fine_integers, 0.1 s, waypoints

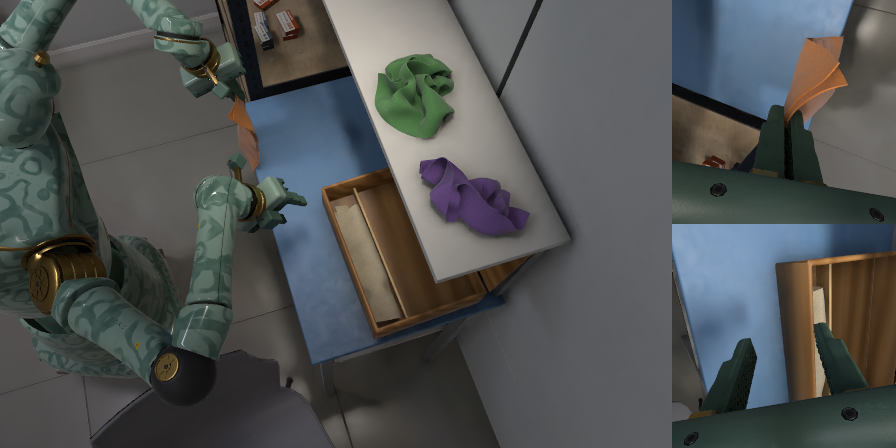R 557 -248 139, 57 3 -82, 82 4 57, 49. L 558 3 211, 33 -5 -94, -93 15 -34, 3. Base. Camera 434 -704 1144, 18 35 -92, 90 -44 0
55714,-24788,13908,18383,19243,6058,4888,55803,290,21133,-18809,21954,-3750,270,0,0,0

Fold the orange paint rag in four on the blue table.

55800,-24776,13867,18478,19208,6048,4888,57110,111,20360,-18947,22123,-3555,4,1,6,4
